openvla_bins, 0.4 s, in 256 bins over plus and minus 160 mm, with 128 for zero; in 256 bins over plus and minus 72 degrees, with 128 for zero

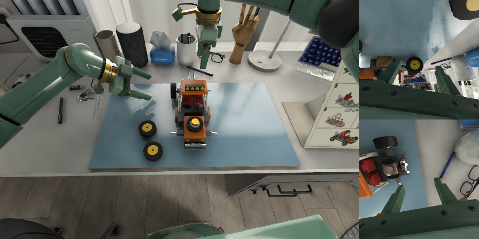R 77 -213 537, 0 56 83, -6 -83 56, 65. L -114 -116 542, 73 18 66, -6 -94 33, 74. Base. Head -9 56. Camera 458, 0 -56 -83

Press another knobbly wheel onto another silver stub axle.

128 128 128 128 128 128 151 128 128 128 128 128 128 172 128 128 147 128 128
